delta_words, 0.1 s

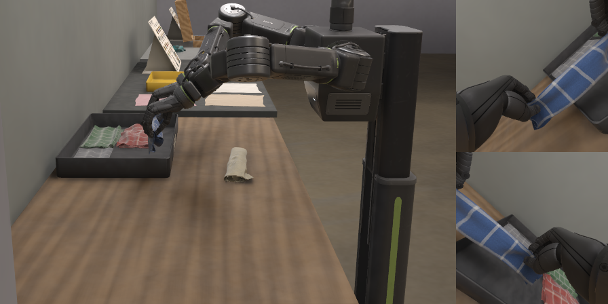R -201 423 1851, -26 97 -1, -96 -26 -5, 1, tips 16 36 102, 18 50 106, 4 49 105, -11 44 102, -23 45 92. L -193 423 1667, -26 97 -1, 97 26 2, 0, tips 15 -35 103, 17 -49 106, 4 -48 105, -11 -44 102, -23 -44 91. Base. Camera 570, 0 27 96, 100 -1 0

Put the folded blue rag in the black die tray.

R right 1 tipaway 0 close 1t499514494i499488496m500494497r500500500l500500500 L right 0 tipaway 0 close 1t500484493i500512495m500505498r500501500l500499500 B519459499
